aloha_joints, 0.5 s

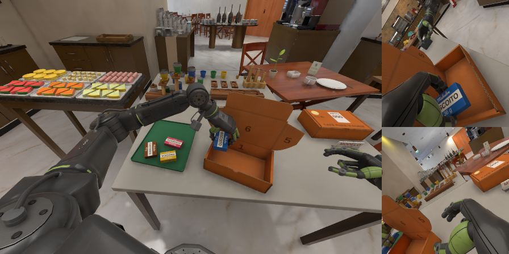R joints 40 69 -47 89 148 -37 -2, 529 -270 953, 2 95 -31, 100 -2 1, 52, tips 15 13 124, 24 81 125, 6 80 125, -10 40 66, -21 39 59. L joints 69 39 -61 101 84 -70 -28, 496 82 925, 16 3 -99, -17 98 0, 49, tips 15 -13 124, 23 -77 125, 6 -77 125, -10 -43 56, -22 -42 51. Torso joints 364. Base. Head 25 42. Camera 98 34 1339, 67 31 -67, 42 -91 0
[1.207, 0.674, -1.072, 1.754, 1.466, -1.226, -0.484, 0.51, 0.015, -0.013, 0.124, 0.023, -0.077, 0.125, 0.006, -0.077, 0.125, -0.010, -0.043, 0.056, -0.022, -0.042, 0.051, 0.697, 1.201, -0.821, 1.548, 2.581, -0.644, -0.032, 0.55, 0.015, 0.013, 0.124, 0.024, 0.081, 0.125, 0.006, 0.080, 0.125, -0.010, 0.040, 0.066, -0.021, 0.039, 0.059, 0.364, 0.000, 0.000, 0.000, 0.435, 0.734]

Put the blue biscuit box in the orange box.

[1.252, 0.350, -1.164, 1.523, 1.409, -1.191, -0.527, 0.36, 0.015, -0.026, 0.123, 0.023, -0.070, 0.124, 0.007, -0.071, 0.123, -0.010, -0.043, 0.055, -0.021, -0.041, 0.051, 0.695, 1.201, -0.821, 1.550, 2.582, -0.642, -0.033, 0.54, 0.015, 0.014, 0.124, 0.024, 0.081, 0.125, 0.006, 0.080, 0.125, -0.010, 0.040, 0.066, -0.021, 0.039, 0.059, 0.364, 0.000, 0.000, 0.000, 0.432, 0.734]
